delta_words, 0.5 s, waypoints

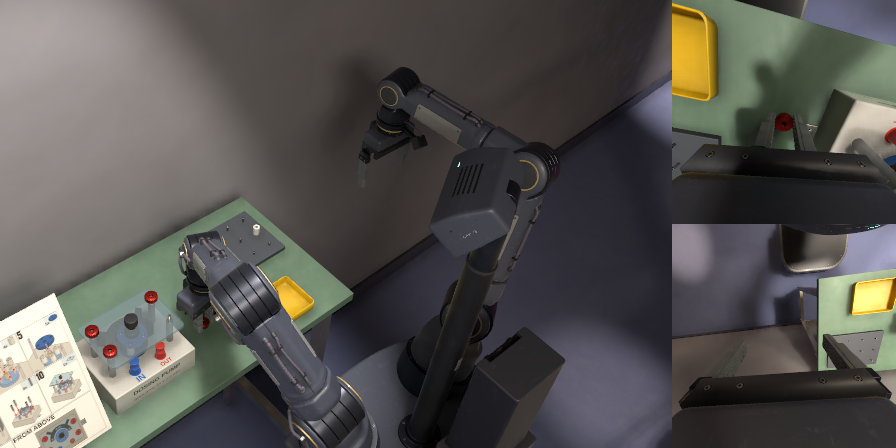R 253 1223 1399, 0 100 0, -74 0 -67, 110. L -102 1442 1113, 1 100 0, -61 0 -79, 25. Base. Camera 1479, 9 71 70, 99 -12 0

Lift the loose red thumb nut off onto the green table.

R right 0 L right 1 down 23 cw 8 open 13 B500500500
